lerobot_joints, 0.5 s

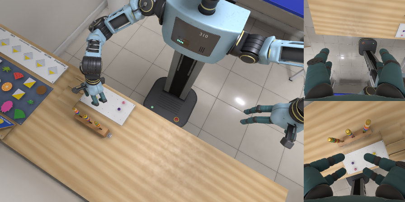R joints 37 47 -26 110 51 -103 148, 513 -289 223, 29 -2 -96, -41 -91 -10, 36, tips 19 -26 111, 19 26 110, -19 26 111, -19 -26 111. L joints 164 53 -137 89 128 -110 116, 403 341 518, 0 0 -100, 0 -100 0, 112, tips 19 66 131, 19 -66 131, -19 -66 131, -19 66 131. Torso joints 770. Base. Camera 716 68 1078, -36 -12 -93, -47 88 6
{"right_j1.pos": 37.3, "right_j2.pos": 47.2, "right_j3.pos": -26.3, "right_j4.pos": 109.6, "right_j5.pos": 51.3, "right_j6.pos": -103.5, "right_j7.pos": 147.8, "right_grip.pos": 32, "right_thumb_x.pos": 18.6, "right_thumb_y.pos": -26.2, "right_thumb_z.pos": 110.5, "right_index_x.pos": 18.6, "right_index_y.pos": 26.0, "right_index_z.pos": 110.3, "right_middle_x.pos": -18.6, "right_middle_y.pos": 26.3, "right_middle_z.pos": 110.6, "right_ring_x.pos": -18.6, "right_ring_y.pos": -26.2, "right_ring_z.pos": 110.6, "left_j1.pos": 164.5, "left_j2.pos": 52.6, "left_j3.pos": -136.6, "left_j4.pos": 89.2, "left_j5.pos": 128.2, "left_j6.pos": -109.8, "left_j7.pos": 115.7, "left_grip.pos": 100, "left_thumb_x.pos": 18.6, "left_thumb_y.pos": 66.1, "left_thumb_z.pos": 131.0, "left_index_x.pos": 18.6, "left_index_y.pos": -66.1, "left_index_z.pos": 131.0, "left_middle_x.pos": -18.6, "left_middle_y.pos": -66.1, "left_middle_z.pos": 131.0, "left_ring_x.pos": -18.6, "left_ring_y.pos": 66.1, "left_ring_z.pos": 131.0, "t1.pos": 770.2, "forward.pos": 0.0, "left.pos": 0.0, "turn_left.pos": 0.0}

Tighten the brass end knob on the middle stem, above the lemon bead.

{"right_j1.pos": 20.3, "right_j2.pos": 62.0, "right_j3.pos": -17.9, "right_j4.pos": 130.0, "right_j5.pos": 50.7, "right_j6.pos": -90.2, "right_j7.pos": 144.0, "right_grip.pos": 32, "right_thumb_x.pos": 18.6, "right_thumb_y.pos": -26.6, "right_thumb_z.pos": 110.6, "right_index_x.pos": 18.6, "right_index_y.pos": 26.4, "right_index_z.pos": 110.3, "right_middle_x.pos": -18.6, "right_middle_y.pos": 26.4, "right_middle_z.pos": 110.5, "right_ring_x.pos": -18.6, "right_ring_y.pos": -26.5, "right_ring_z.pos": 110.7, "left_j1.pos": 164.2, "left_j2.pos": 52.4, "left_j3.pos": -136.7, "left_j4.pos": 88.9, "left_j5.pos": 128.1, "left_j6.pos": -109.6, "left_j7.pos": 115.5, "left_grip.pos": 100, "left_thumb_x.pos": 18.6, "left_thumb_y.pos": 66.1, "left_thumb_z.pos": 131.0, "left_index_x.pos": 18.6, "left_index_y.pos": -66.1, "left_index_z.pos": 131.0, "left_middle_x.pos": -18.6, "left_middle_y.pos": -66.1, "left_middle_z.pos": 131.0, "left_ring_x.pos": -18.6, "left_ring_y.pos": 66.1, "left_ring_z.pos": 131.0, "t1.pos": 770.0, "forward.pos": -0.1, "left.pos": 0.0, "turn_left.pos": 0.0}
